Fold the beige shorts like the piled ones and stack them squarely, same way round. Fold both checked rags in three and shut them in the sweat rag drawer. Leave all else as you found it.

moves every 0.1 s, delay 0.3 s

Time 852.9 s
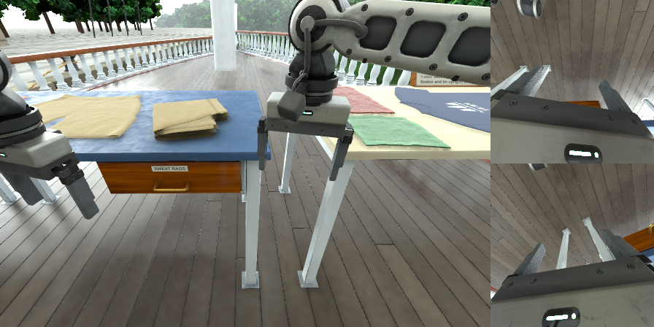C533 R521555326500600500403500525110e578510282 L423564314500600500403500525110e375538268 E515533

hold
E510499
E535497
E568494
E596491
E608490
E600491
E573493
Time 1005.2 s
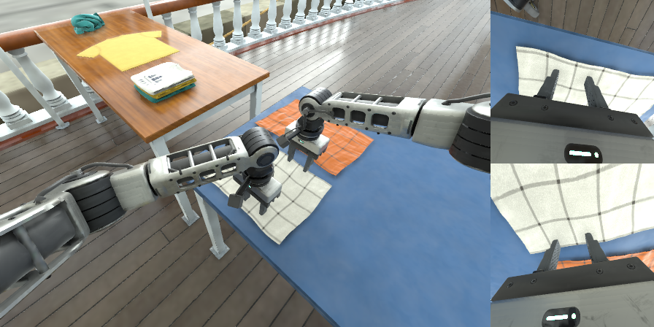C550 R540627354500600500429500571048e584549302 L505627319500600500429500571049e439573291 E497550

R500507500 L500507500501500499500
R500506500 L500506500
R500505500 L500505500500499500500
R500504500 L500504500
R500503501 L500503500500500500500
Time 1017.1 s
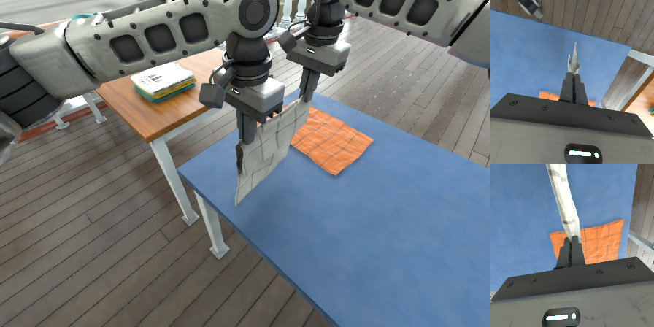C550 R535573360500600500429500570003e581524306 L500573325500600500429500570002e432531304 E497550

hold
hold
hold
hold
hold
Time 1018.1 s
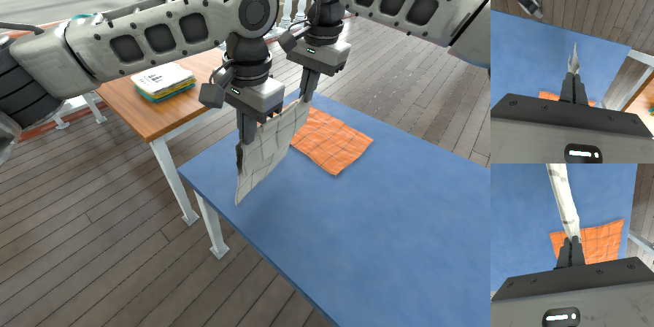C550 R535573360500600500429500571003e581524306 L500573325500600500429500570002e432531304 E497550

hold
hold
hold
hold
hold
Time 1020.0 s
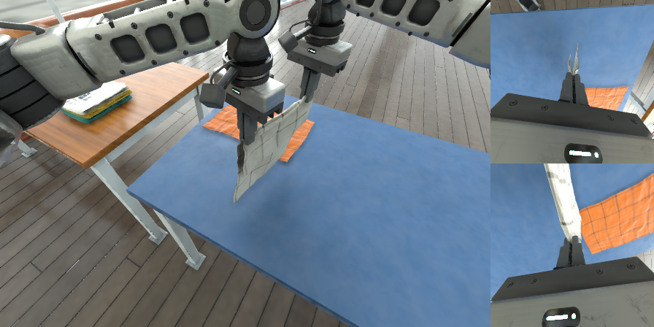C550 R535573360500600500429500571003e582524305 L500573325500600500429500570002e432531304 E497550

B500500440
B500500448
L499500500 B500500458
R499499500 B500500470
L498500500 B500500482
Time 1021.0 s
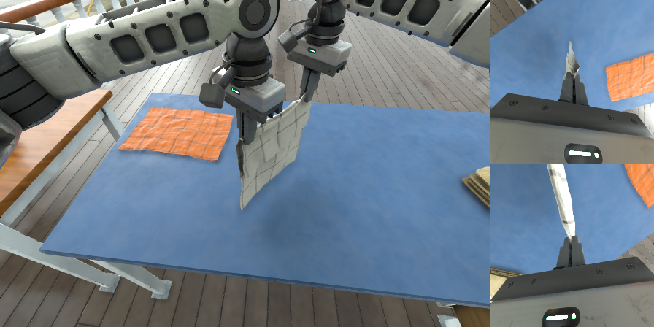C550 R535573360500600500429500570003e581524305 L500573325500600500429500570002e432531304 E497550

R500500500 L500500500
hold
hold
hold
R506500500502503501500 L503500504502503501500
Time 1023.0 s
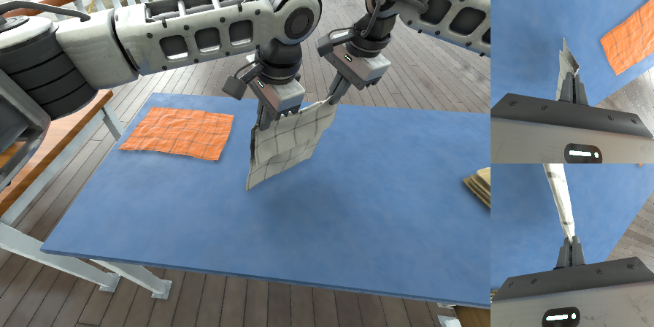C550 R551573359492598519454480587003e601527294 L508574337492598519454480586002e444528305 E497550

R513501499504507502500 L507500509504507503500
R512501500503506502500 L506501508504506503500
R507500500502503501500 L504501505503504501500
R503500500501501500500 L501500502
hold
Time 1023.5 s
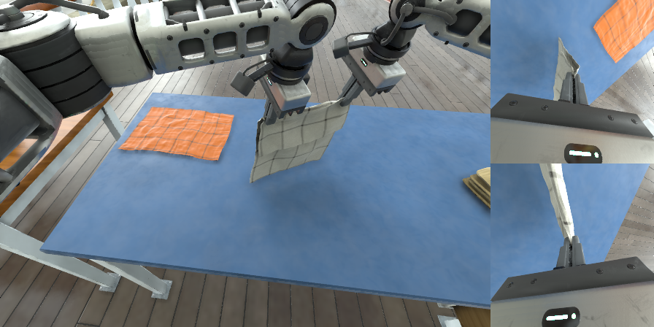C550 R558574359491596527467471590003e608528288 L512574342490596527467471590002e449526305 E497550

hold
R500500500
hold
hold
hold
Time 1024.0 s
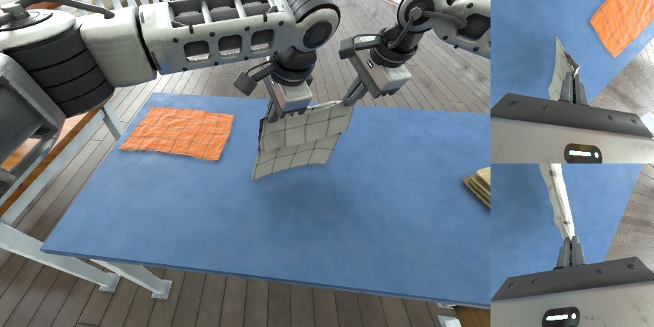C550 R560574359490595530470469590003e609529286 L513574344491595530470469590002e450526305 E497550

hold
hold
hold
hold
hold
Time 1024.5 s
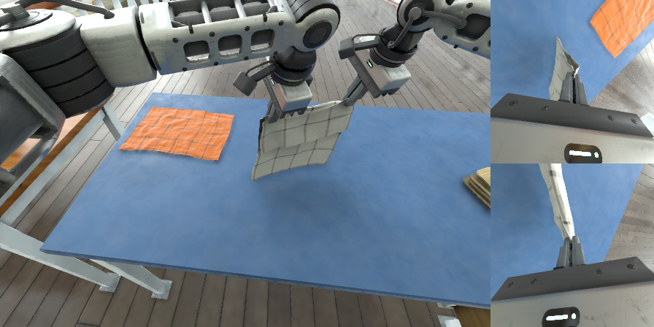C550 R560574359490595529470469590003e609529286 L513574344490595530470469590002e450526305 E497550

hold
hold
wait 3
R498503506501500501500 L498503506501500501500
R496505513503500501500 L495505513502500501500
R495506516503500501500 L495507515502500501500
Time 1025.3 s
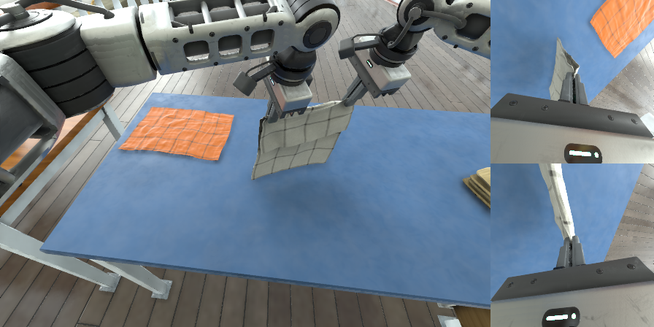C550 R560574359490595529470469590003e609529286 L513574344490595530470469590002e450526305 E497550

R495506515503500501500 L495507515503500501500
R496507514503500501500 L495506514504500501500
R496507514503500501500 L495507514503500501500
R496508514503500501500 L495508514503500502500
R496508514504500501500 L495508513503501502500
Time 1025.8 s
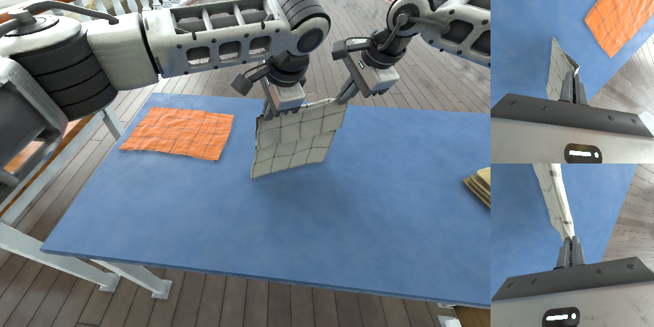C550 R558576365489594533471465589003e607530289 L511577350489594533471465589002e450528305 E497550

R496508513504501501500 L496508513503500501500
R496508513503500501500 L495509513503500501500
R496509513503500501500 L496509512504500501500
R496509512504500501500 L496509512504500501500
R496510512504500501500 L496510512504500501500
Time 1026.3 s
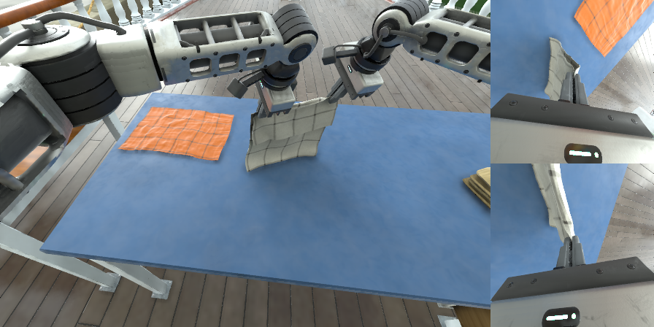C550 R555581373487591539472459587003e604533292 L508581357487591538472460587002e451530305 E497550

R496511512504500501500 L496511512504500502500e502502499
R497512512504500501500 L496512511504500502500
R496513511504500501500 L496512511504500501500
R496512511504500501500 L496513511504500501500
R497512511504501501500 L496512512504500501500
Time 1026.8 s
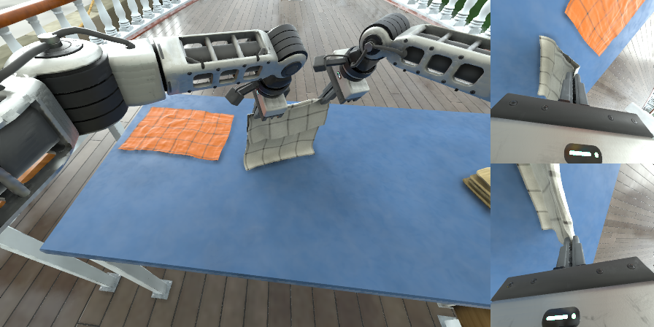C550 R553586380485588545472453584003e600536294 L506587364485588544473453584002e452532305 E497550

R497512512504501502500 L496512511504500502500
R496512512505500502500 L496512511504500502500
R496512511504500501500 L496512512504500501500
R497511511504500501500 L496512512504500501500
R497511512504500501500 L496511511504500501500
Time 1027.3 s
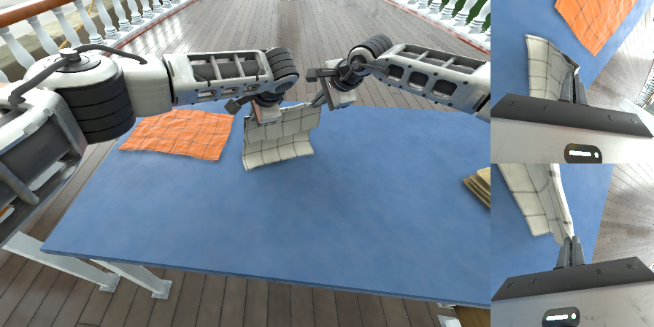C550 R551593386483584551474446580003e597540296 L504593370483584551474446580002e453536304 E497550

R496511512504500501500 L496511511504500501500
R496511511503500501500 L496512511503500502500
R497512511503500501500 L496512511503501502500
R497512511504500501500 L496511511504500501500
R497512511504500501500 L496511511504500501500
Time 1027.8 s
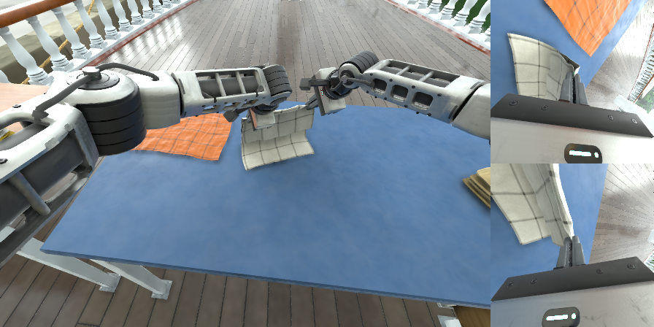C550 R549600392481580557475440576003e593545298 L502600377481580557475440576002e456541303 E497550

R497511511504500501500 L496512511504500501500
R497510511503500501500 L497511510504500501500
R498507507502500500500 L498506506
hold
hold
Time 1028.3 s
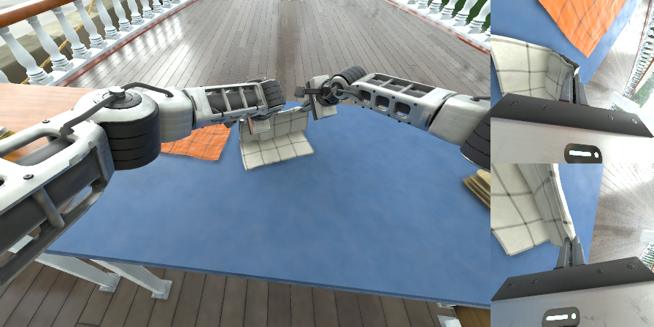C550 R547606398479575562477434572003e587549300 L500607383479576562477435572002e461545301 E497550

hold
hold
hold
hold
R502501496 L501501497
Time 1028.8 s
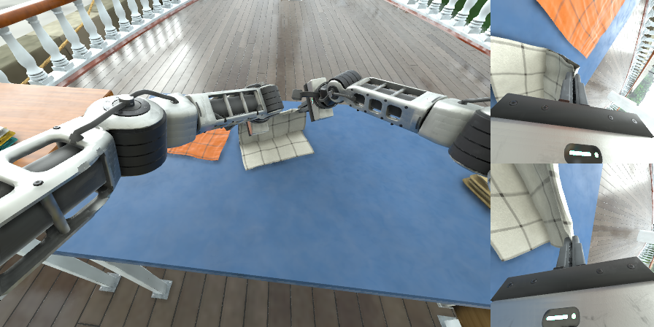C550 R546608400479574563477433571003e585550301 L499608385479575563477433571002e462547301 E497550

R503502492501501500500 L502503493501500500500
R503504491 L502504492
R502505491501500501500 L502504492501500501500
R502506491 L502505491
R503506490 L503506490501499500500
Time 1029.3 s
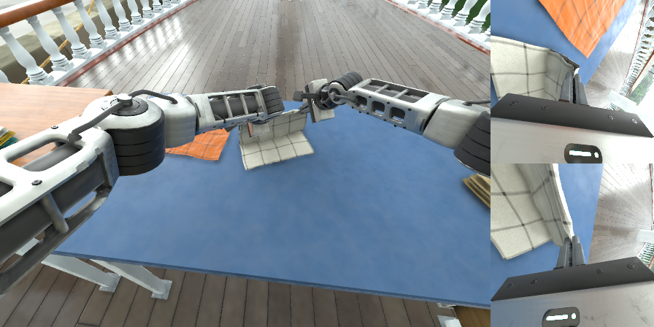C550 R547609398479574564477433570003e587550300 L500609383479574564477433571002e461547301 E497550

R503507490501500500500e509499495 L503507490501499500500
R503509489 L502509489501500501500e498501500
R503510489501500500500 L502511489e498501500
R503511488501500500500 L503511489501500500500
R503513488501500500500 L503512488501500500500
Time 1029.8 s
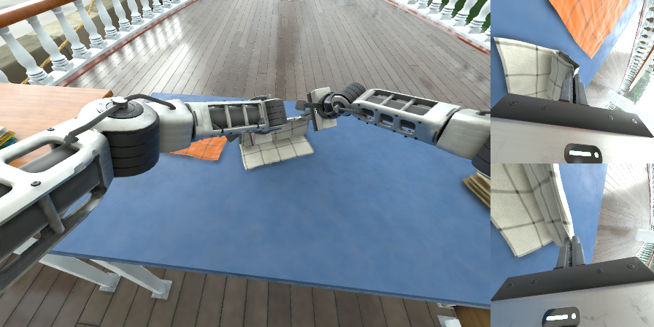C550 R548612393479573565478432569003e593551296 L501612378478573565477432569002e459548301 E497550

R503512489501500501500 L503512488501500501500
R502512489501500501500 L503512488501500501500
R502511490 L503511489
R503510490501500500500 L502510490501500500500
R503508491 L502509491
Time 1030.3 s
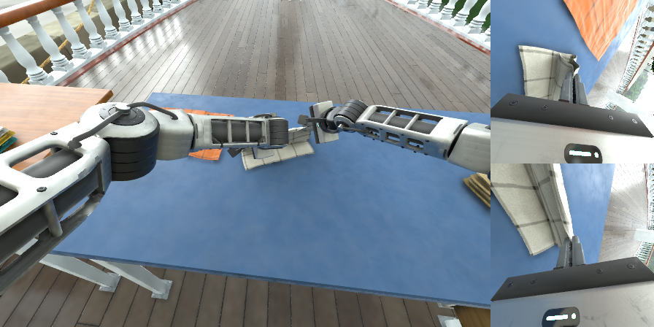C550 R550618387478572566478430568003e597554292 L503618372478572566478430568002e458550301 E497550

R502509491 L502509491
R502509492 L503509491
R502508492501500500500 L502508492501500500500
R502507492 L502507492
R502508492 L502507493
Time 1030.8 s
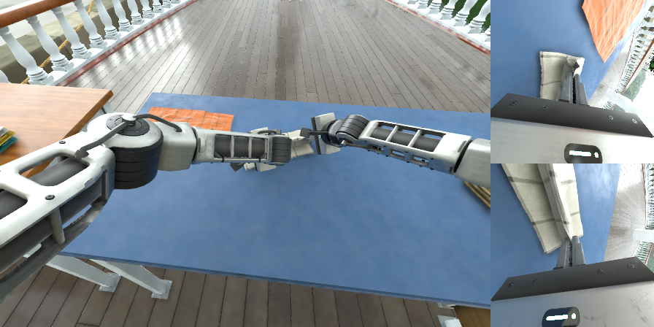C550 R551623381478570567478429567003e600557289 L504623366478571567478429567002e458553300 E497550

R502507493 L502507493
R502507493 L502507493501500501500
R502506494501500500500 L502506494
L501503496
L500501499
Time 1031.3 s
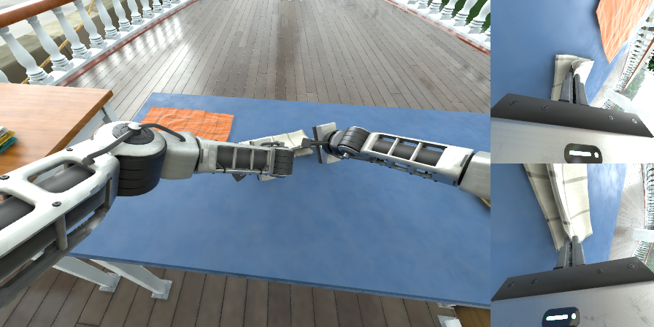C550 R552628377478570568478429566003e602560285 L505627362478570568478429567002e459556298 E497550

hold
hold
hold
R500500500500500501507 L500500499500500500510
R500500499500500501515 L500499499500500500516
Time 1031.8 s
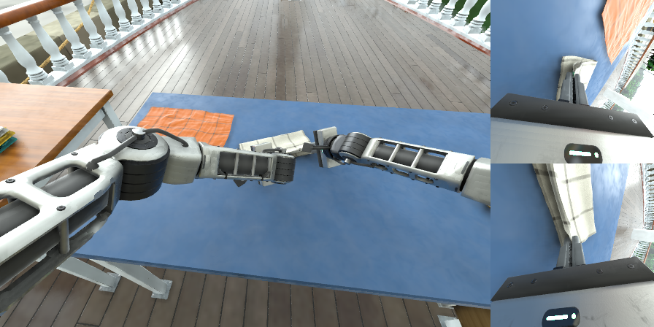C550 R553629376478569569478428566003e602561284 L506629360477569568478428566002e460557298 E497550

hold
R500499499499500500500 L500499499
R501499497 L500499497
R501499495 L501498495
R502499492 L503498492499500499500
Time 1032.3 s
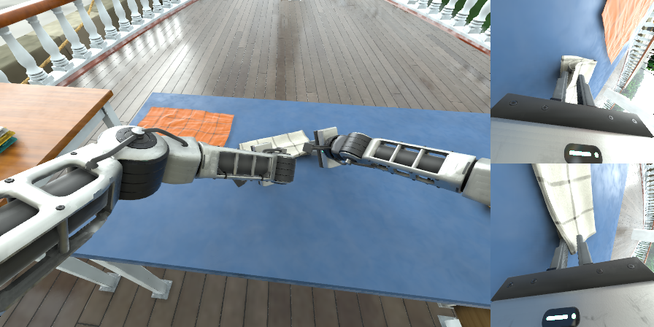C550 R553629375477569568479428566018e602561284 L506629360477569568478428566018e459557298 E497550

R504498490 L503498490
R504498488499500499500 L503498489e500496501
R504497488 L504497488
R504497489 L505497488499500500500
R504497489499500500504 L504497489498500500504
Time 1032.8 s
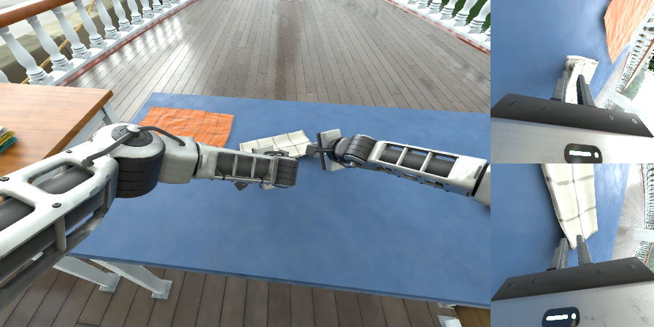C550 R554628371477570568479429567018e605560281 L507628356478570568478429567018e458557298 E497550

R503493491497500499500 L503494491497500499500
R502490492494500498508 L503490492495500498504
R502486492493500498500 L503486492493500498500
R503483492493500498504 L502482493493500498504
R503480494494500498500 L501480494494500498500
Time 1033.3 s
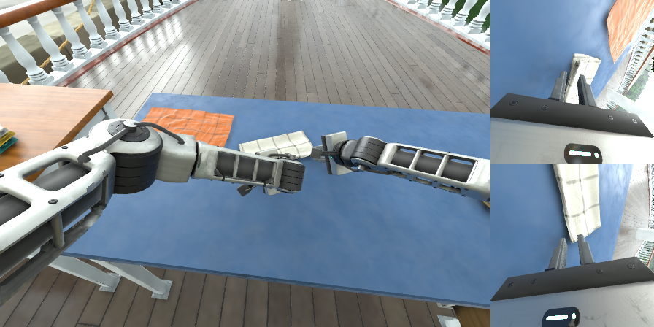C550 R556626365479573565478431569026e609558278 L509626350479573565477432569026e457555299 E497550

R501479497494500498504 L501479496494500498503
R500480499493500498500 L501480499493500498500
R500480500492500498504 L500480500492500498504
R500478501492500497500 L499479501492500498500e493486504
R500477502493500497503e497485510 L500477502493500497504e494484504
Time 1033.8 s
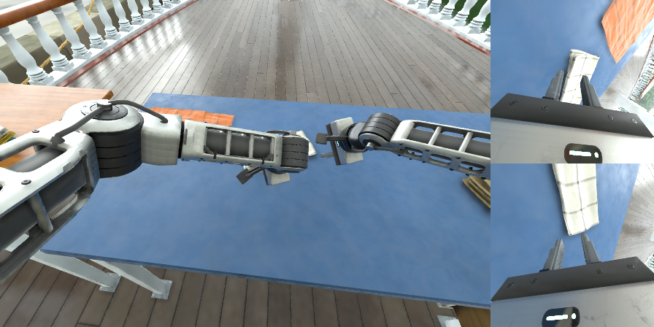C550 R557616362482581556475442577034e612551279 L510615347482581555475442577033e453549302 E497550

R499476502493500498500 L500476502493500497500
R499476503492500498504 L499476503492500498504
R498475504492500498500 L498475505492500498500
R498475506493500498500 L498476505493499498500
R498484504496499498500 L499484503
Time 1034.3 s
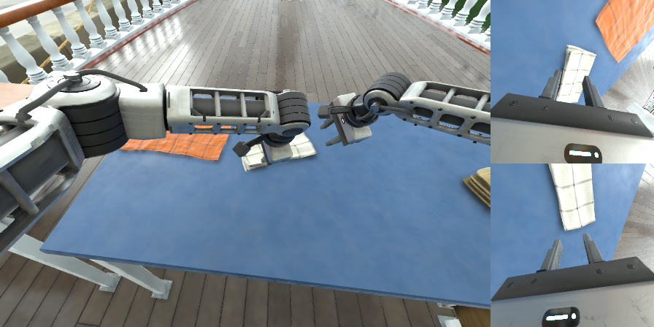C550 R557603363486589543473455585045e610543283 L510602348487589543472455585045e449542304 E497550

R500495501 L500495501499500499500
hold
L500501500500500500500
B500500501
B500500509
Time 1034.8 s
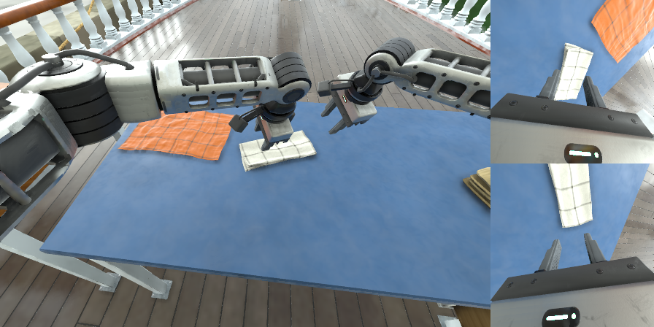C550 R556594364488593535471463588045e607539288 L509594349489593535471463588045e448537305 E497550

B500500523
R498500501 L498500501 B500500539
B500500552
B500500561
R499500500 B500500566
B500500567
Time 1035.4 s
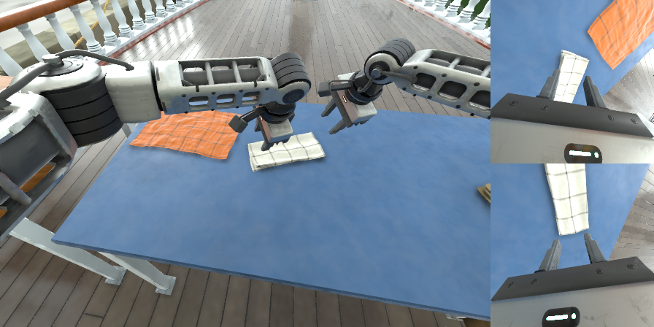C550 R556595365488593536471462588045e607539288 L509594349488593535471463588045e448537305 E497550

L499500500 B500500564
B500500556
B500500545
B500500531
R502500499 L502500500 B500500515
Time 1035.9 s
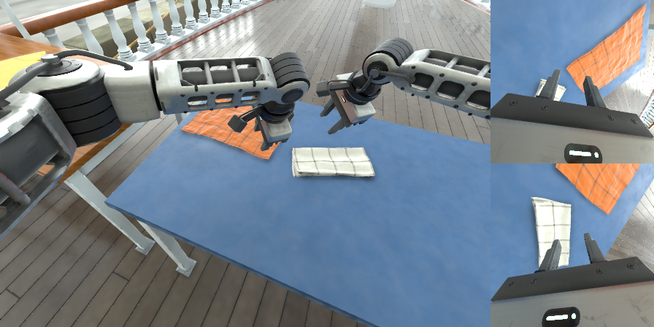C550 R556595365488593536471463588045e607539288 L509594349489593535471463588045e448537304 E497550

R503500499
L502500499
hold
hold
hold
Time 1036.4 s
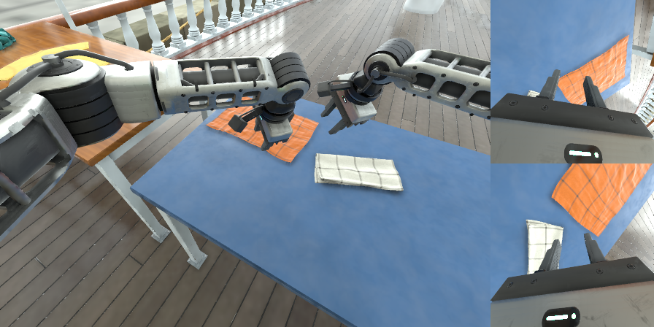C550 R556595364488593536471462588045e607539288 L509594349489593535471463588045e448537305 E497550

R500503500e500503500 L500503500e500503500
R500510500e500510500 L500510500e500510500
R500519500e500518500 L500518500e500518500
R500524500e500522500 L500524500e500523500
R500526500e500524500 L500527500e500524500
